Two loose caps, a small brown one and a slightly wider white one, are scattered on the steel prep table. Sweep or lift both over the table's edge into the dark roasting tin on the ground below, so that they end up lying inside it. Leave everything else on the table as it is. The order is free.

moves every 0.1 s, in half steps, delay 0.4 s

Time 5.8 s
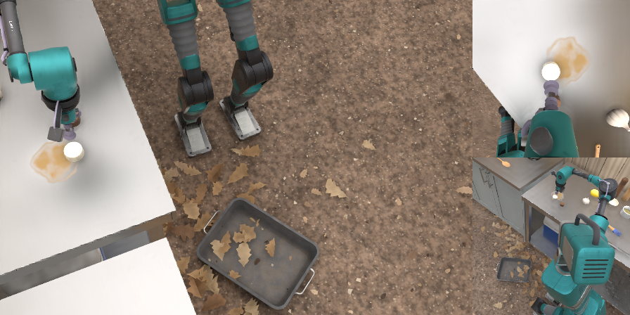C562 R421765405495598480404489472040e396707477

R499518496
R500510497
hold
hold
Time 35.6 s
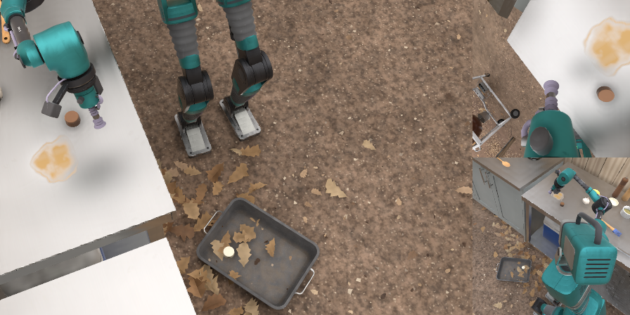C562 R435757408521590463404526509040e390738479

R470520536514512512500
R483516524509506508500
R492508512
R498502504501502502500
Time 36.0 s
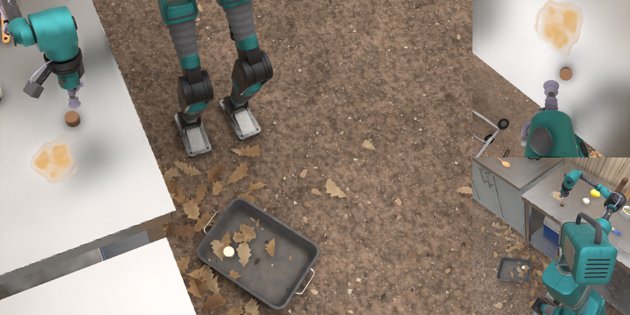C562 R421759421499597474403506524040e383722490

R500500500
hold
R499502498
R500514497
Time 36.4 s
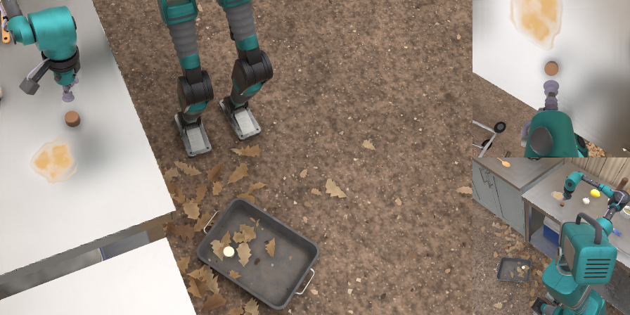C562 R418762425493598480404499528040e383717493

R499528496
R497540492
R497548490500500500460
R497544490
R497534492
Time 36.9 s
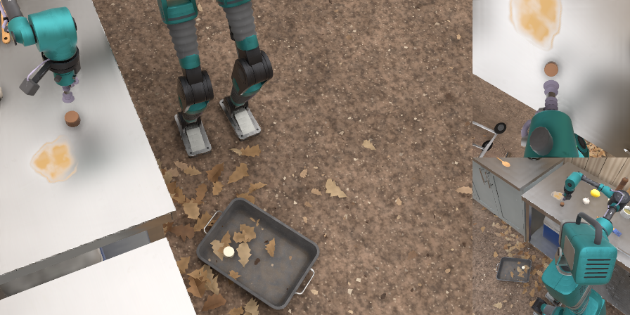C562 R418763425493598480404499529040e383717493

R498524497
R500514497
R500506497
hold
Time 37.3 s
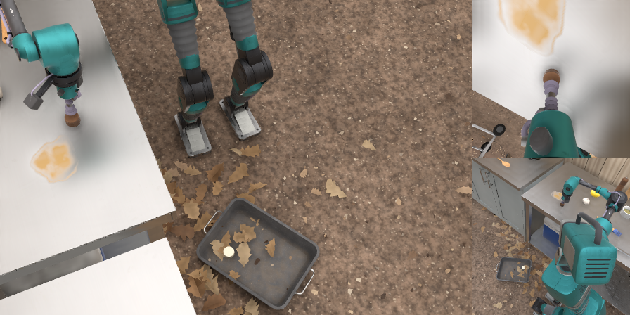C562 R417772423493598480404499529040e383720491

hold
R498484501
R500460500497500500500
R504436499486498501500
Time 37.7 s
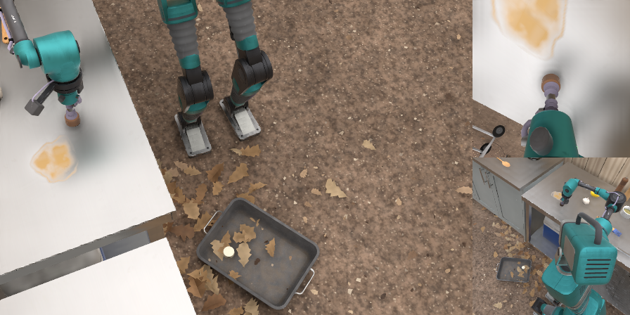C562 R417776422493598480404499529000e383722490

R511426494476498501500
R535436480470498501500e500502500
R563452463467498501500e507552467
R572468458470498501500
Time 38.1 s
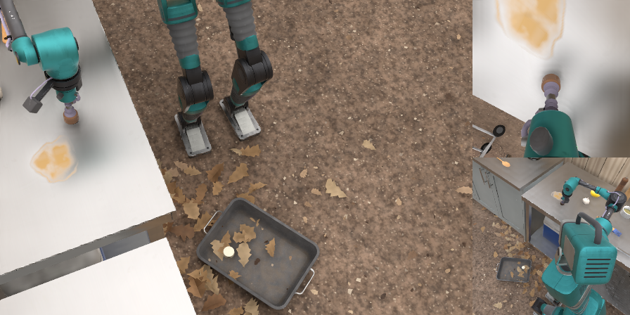C562 R417772422493598480404499529000e383720491

R565480463477498500500
R550488473484500500500
R532494482488500502500
R515498490
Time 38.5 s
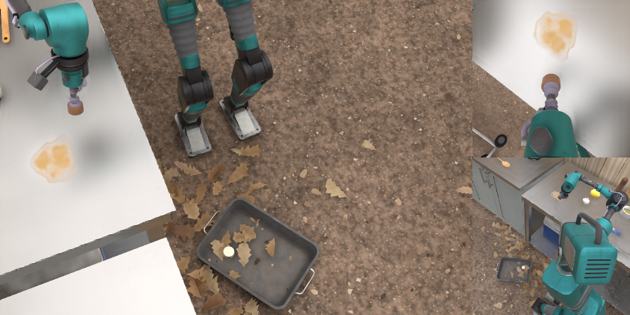C562 R424758418493591460404504527000e383722490

R506500498
hold
hold
R500500500
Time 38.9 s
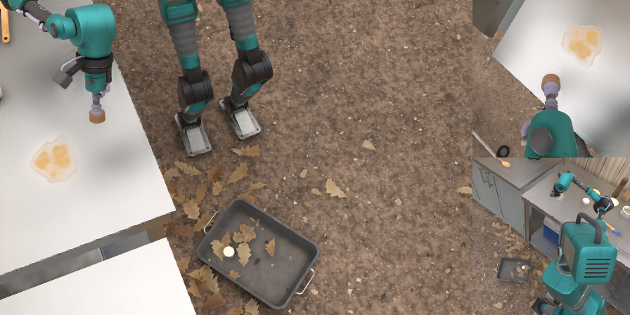C562 R435755412493585448404507525000e389737480

R505502496497498500500
R512504493
R524508489496494501500e512508486
R536510484492492503500e515504480
R545510480490488503500e521506475
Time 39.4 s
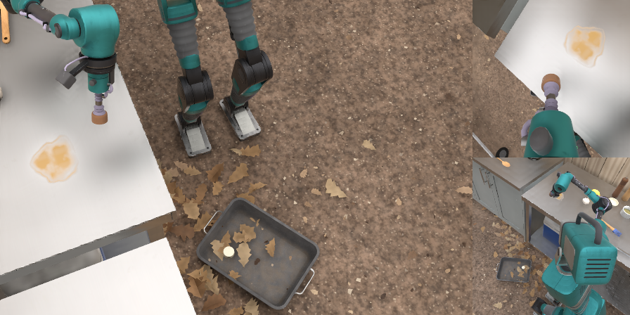C562 R436755412492585448403507525000e390738479

R557510478490486503500e525504470
R567508475487484503500e529498466
R574502474485480504500e533492464
R580498475484476502500e535486464
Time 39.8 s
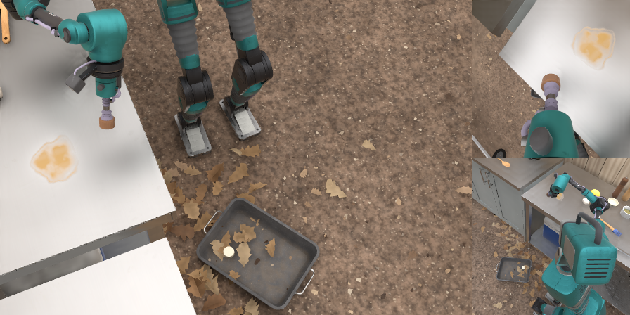C562 R441756409493583445403506521000e392740476

R584494477484476502500e534476465
R583488480483476501500e535468467
R578486482483476501500e532464472
R567484485483478501500e528462478
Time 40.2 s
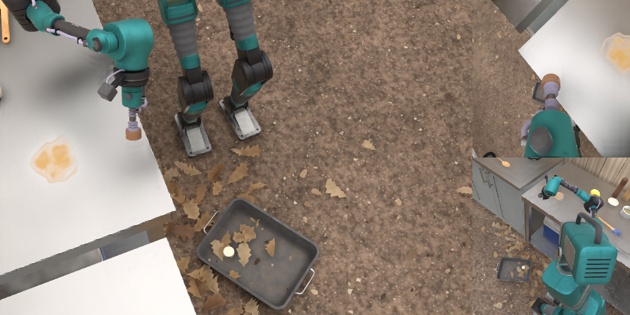C562 R455758404498578437400504509000e399740468

R558482487484480500500e526462482
R548482487487482500500e518458488
R537480489490486500500e518462491
R524484491492490499500e512472496
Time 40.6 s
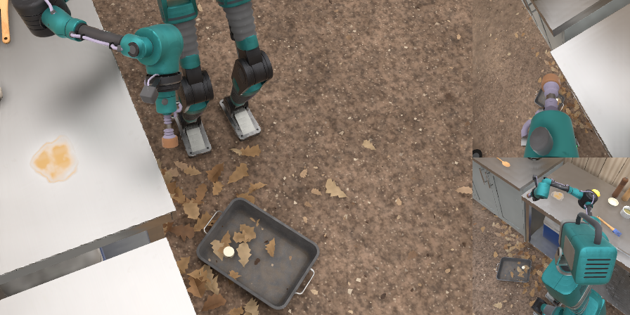C562 R473756399509570429401502490000e406734461

R516490495493492498500e504480499
R509492495e504490499
Re504496499
hold
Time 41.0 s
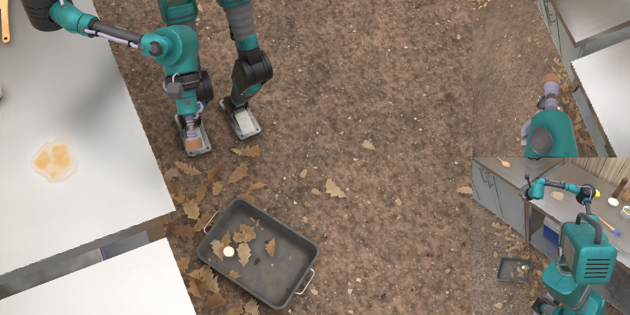C562 R484752396518562424403500477000e411725458

R500500500500498500500
hold
R501502502
R514506499503496500500
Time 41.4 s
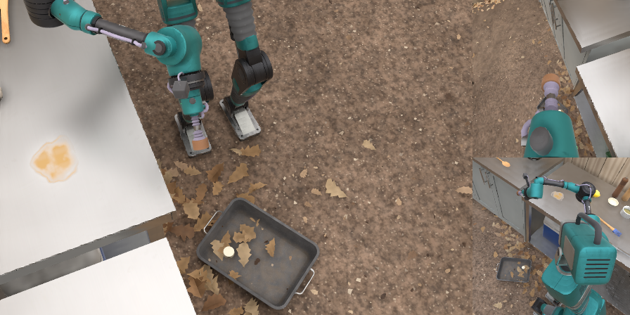C562 R486750395521560423403500474000e412722457

R533512497506490501500
R556520494511482501500
R575526491516474500500
R589534490516470498500
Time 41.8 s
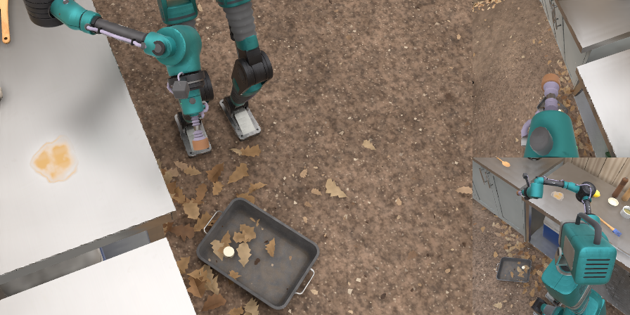C562 R487750395521560423404500473000e412722457

R597538490513470494500
R598540488511472491500
R598544491508472488500
R596546492507474487500e573536486
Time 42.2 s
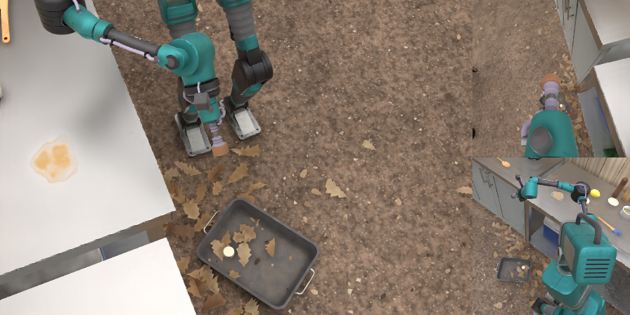C562 R498754393530567432408502462000e421723453

R595550494504478486500
R592556493500482484500
R589562496498484484500
R586564498496486485500
